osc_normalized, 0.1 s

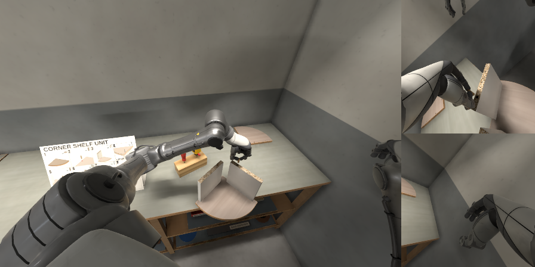R 691 -252 359, 42 -13 -90, 91 9 41, 48, tips 13 19 134, 25 83 135, 7 83 136, -11 84 131. L 568 151 226, 4 -4 -100, -60 80 -6, 0, tips 18 -41 122, 19 -60 124, 7 -48 68, -11 -47 60. Base. Head 36 39. Camera 126 50 716, 63 45 -63, 58 -81 0

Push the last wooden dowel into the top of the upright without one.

[0.000, 0.000, 0.000, 0.000, 0.000, 0.000, 0.06, 0.000, 0.000, 0.000, 0.000, 0.000, 0.000, 0.000, 0.000, 0.000, 0.000, 0.000, 0.000, -0.001, 0.002, -0.006, 0.000, 0.000, 0.000, 0.99, 0.000, 0.000, 0.000, 0.000, 0.000, 0.000, 0.000, 0.000, 0.000, 0.000, 0.000, 0.000, 0.000, 0.000, 0.000, 0.000, 0.000]
